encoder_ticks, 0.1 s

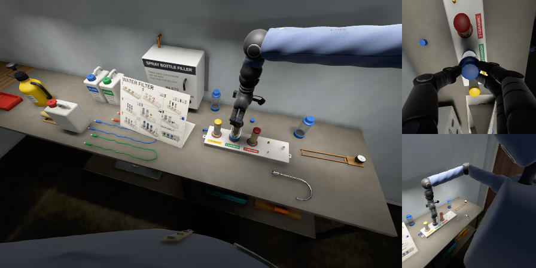R joints 94 20 -104 100 -77 1 3, 729 1 192, 0 0 -100, -97 23 0, 28, tips 0 -26 176, 15 25 177, -15 25 177. Torso joints 796. Base. Camera 129 17 823, 58 17 -80, 28 -96 0
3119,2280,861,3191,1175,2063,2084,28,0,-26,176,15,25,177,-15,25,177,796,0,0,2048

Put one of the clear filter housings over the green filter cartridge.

3099,2286,885,3192,1157,2045,2359,13,0,-8,169,15,13,174,-15,11,173,795,0,0,2048
